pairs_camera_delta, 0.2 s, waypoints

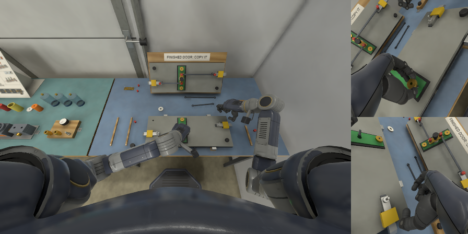R 277 -8 675, 0 50 87, -70 -61 36, 27, tips 16 18 107, 16 76 107, 7 44 74, -10 40 66, -21 39 59. L 42 110 642, 2 47 88, -49 77 -40, 17, tips 15 -30 124, 24 -61 126, 6 -63 125, -10 -43 56, -22 -41 51. Base. Head 0 60. Camera 691, 0 -50 -87

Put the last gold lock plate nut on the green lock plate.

R: position x=+0 y=+0 z=+0 rotation rx=+0.0 ry=+0.1 rz=+0.0 grip=-1 thumb thumb_x=-1 thumb_y=+0 thumb_z=-1 index index_x=+0 index_y=+0 index_z=+0 middle middle_x=+0 middle_y=+0 middle_z=+0 ring ring_x=+0 ring_y=+0 ring_z=+0 little little_x=+0 little_y=+0 little_z=+0 | L: position x=+0 y=+2 z=+3 rotation rx=-0.1 ry=+0.4 rz=-0.2 grip=-15 thumb thumb_x=+0 thumb_y=-10 thumb_z=-3 index index_x=-1 index_y=+4 index_z=-1 middle middle_x=+0 middle_y=+6 middle_z=-2 ring ring_x=+0 ring_y=+0 ring_z=+0 little little_x=+0 little_y=+0 little_z=+0 | base forward=+0 left=+0 turn_left=+0.0 | head pan=+0.1 tilt=-0.1
